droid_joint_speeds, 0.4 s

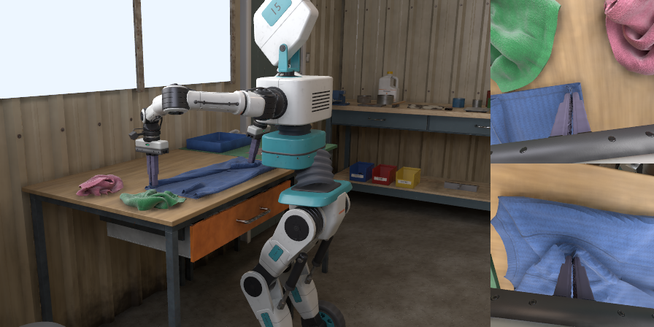R joints 110 38 -122 143 -112 69 -73, 326 -147 841, 26 0 -97, 0 100 0, 4. L joints 102 58 -116 95 -85 74 -55, 473 346 826, 0 0 -100, 100 0 0, 4. Torso joints 315. Base. Camera -779 1701 1303, 51 -83 -22, -85 -52 0

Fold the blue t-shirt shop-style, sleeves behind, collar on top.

[0.34, 0.09, 0.18, -0.19, 0.60, 0.01, -0.45, 0.95, 0.06, -0.02, 0.04, -0.04, 0.05, 0.09, -0.01, 0.96, 0.001, 0.000, 0.000, 0.000]
